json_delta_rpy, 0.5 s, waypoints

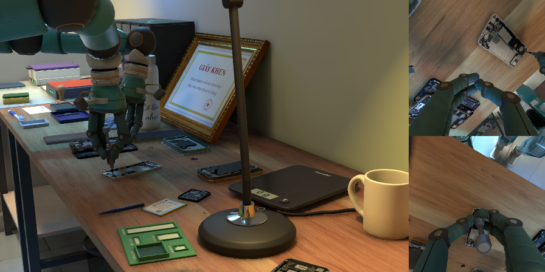R 504 -118 66, 1 0 -100, -49 87 0, 4, tips 0 -11 145, 12 10 146, -12 11 146. L 581 20 57, -28 -12 -95, -70 -65 29, 0, tips 0 4 144, 12 -4 146, -12 -5 146. Base. Camera 172 -1256 391, 43 87 -25, 90 -45 -2

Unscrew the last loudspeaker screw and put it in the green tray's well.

{"right": {"position": {"x": 0.0, "y": 0.0, "z": -4.0}, "grip": 0.00, "thumb": {"thumb_x": 0.0, "thumb_y": 13.5, "thumb_z": -6.4}, "index": {"index_x": 0.0, "index_y": -10.2, "index_z": -4.3}, "middle": {"middle_x": 0.0, "middle_y": -13.0, "middle_z": -6.0}}, "left": {"position": {"x": 0.0, "y": -0.7, "z": 0.6}, "thumb": {"thumb_x": 0.0, "thumb_y": -0.7, "thumb_z": -0.4}, "index": {"index_x": 0.0, "index_y": 2.2, "index_z": -0.3}, "middle": {"middle_x": 0.0, "middle_y": 0.8, "middle_z": -0.3}}, "base": {"forward": 0.5, "left": 0.0, "turn_left": 0.0}}
